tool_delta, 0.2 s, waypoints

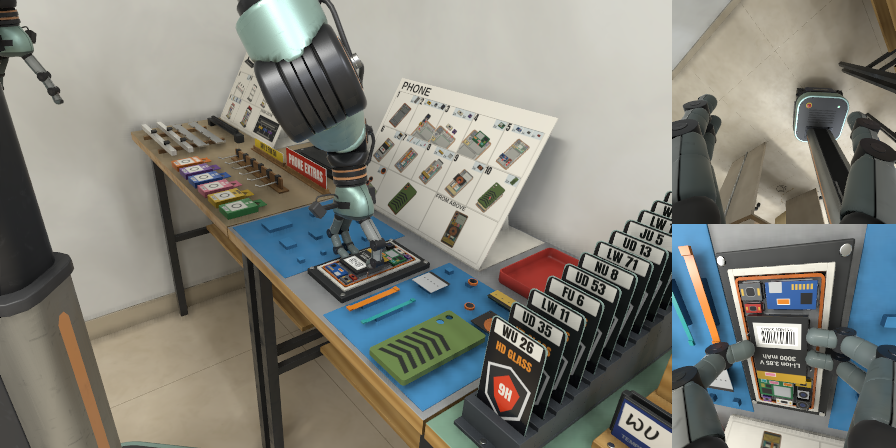R 41 480 770, 11 98 -19, -54 22 81, 47, tips 0 -36 132, 12 27 130, -12 27 130. L -686 256 1104, 0 100 0, 99 0 -12, 126, tips 0 75 145, 12 -74 147, -12 -74 147. Base. Camera 1283, 0 46 89, 100 0 0

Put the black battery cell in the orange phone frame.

R499501504500500500485t500505497i500497500m500498500 L499499500 B500500500
